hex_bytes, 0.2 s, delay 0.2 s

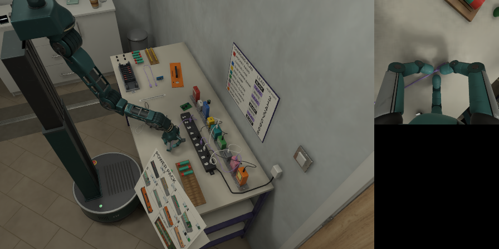R -79 1291 895, -3 98 -17, -94 -8 -32, 15, tips 0 -16 136, 14 8 135, -14 8 136. Base. Camera 1298, 1 77 64, 100 -1 0

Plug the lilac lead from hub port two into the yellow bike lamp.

7EE81981F800800800E3F800800800800800800800800800800800800
